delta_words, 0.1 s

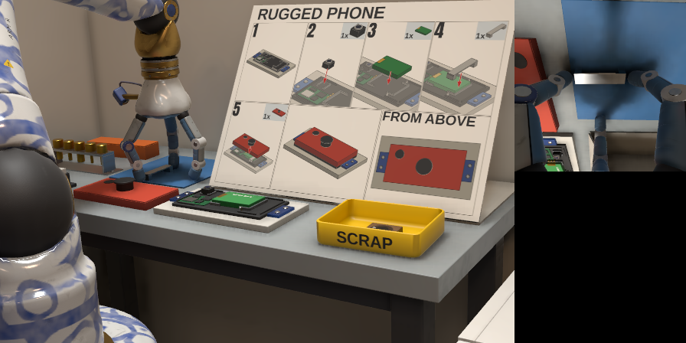R -161 312 1214, 0 100 0, 89 0 46, 82, tips 0 -49 147, 42 24 146, -42 25 146. Camera 329, -1 26 97, 100 6 0

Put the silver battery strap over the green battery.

R right 0 close 9t500507500i494496500m506496500
